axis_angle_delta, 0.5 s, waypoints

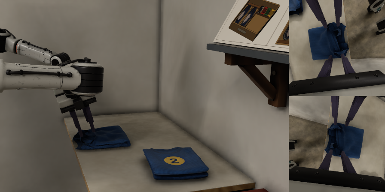R 489 76 74, 33 19 -93, 93 -21 29, 36. L 519 207 73, 27 -15 -95, -93 22 -29, 36. Base. Camera 20 -1137 489, 50 84 -21, 86 -51 2

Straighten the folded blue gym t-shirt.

right position: 3.0 -0.8 2.3; rotation: 0.22 0.98 0.00 11.6
left position: 3.0 -0.8 2.4; rotation: 0.22 0.97 0.03 12.0
base: 0.0 0.0 0.0
